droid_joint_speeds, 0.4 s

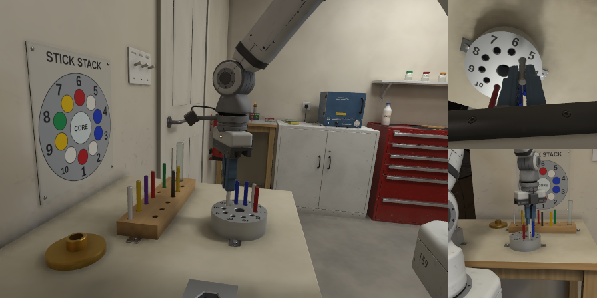R joints 14 27 113 0 40 -49, 529 -114 89, 0 0 -100, 58 -82 0, 8. Torso joints 502. Camera 398 442 283, 25 -95 -20, -96 -26 5

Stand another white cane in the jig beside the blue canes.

[0.00, 0.02, 0.01, 0.00, -0.02, 0.00, 1.00, 0.000]
